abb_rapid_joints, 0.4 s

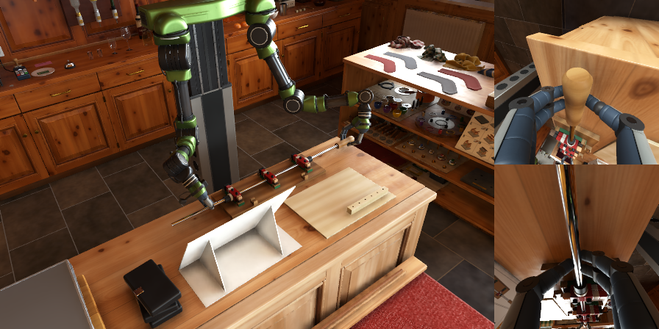R joints 34 -4 113 37 -82 158, 442 -328 921, 0 38 -92, -100 0 0, 6, tips 0 -11 144, 12 12 147, -12 12 146. L joints 42 19 85 29 -99 155, 445 461 916, -32 -41 -85, 94 -2 -35, 22, tips 0 18 144, 12 -21 146, -12 -21 146. Torso joints 690. Base. Camera 1543 -829 1967, -69 43 -58, 57 82 -6
T_ROB_R: MoveAbsJ [33.7,-4.2,112.7,37.3,-82.4,158.4], vmax, fine, tool0;
T_ROB_R: g_MoveTo 6.2;
T_ROB_R: Set_thumb [0.0,-11.2,143.7];
T_ROB_R: Set_index [11.5,12.3,147.3];
T_ROB_R: Set_middle [-11.5,11.9,145.8];
T_ROB_L: MoveAbsJ [42.2,18.6,85.0,29.4,-99.3,155.4], vmax, fine, tool0;
T_ROB_L: g_MoveTo 22.4;
T_ROB_L: Set_thumb [0.0,18.4,143.6];
T_ROB_L: Set_index [11.5,-21.0,145.8];
T_ROB_L: Set_middle [-11.5,-21.1,145.9];
Set_torso [689.9];
Set_base [0.0,0.0,0.0];

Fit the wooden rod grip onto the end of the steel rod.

T_ROB_R: MoveAbsJ [33.7,-4.3,112.8,37.0,-82.4,158.6], vmax, fine, tool0;
T_ROB_R: g_MoveTo 16.0;
T_ROB_R: Set_thumb [0.0,-16.7,143.3];
T_ROB_R: Set_index [11.5,17.8,146.5];
T_ROB_R: Set_middle [-11.5,17.2,144.9];
T_ROB_L: MoveAbsJ [42.2,18.6,85.1,29.3,-99.3,155.5], vmax, fine, tool0;
T_ROB_L: g_MoveTo 31.9;
T_ROB_L: Set_thumb [0.0,24.0,144.1];
T_ROB_L: Set_index [11.5,-26.5,146.0];
T_ROB_L: Set_middle [-11.5,-26.4,146.0];
Set_base [0.1,0.2,0.0];
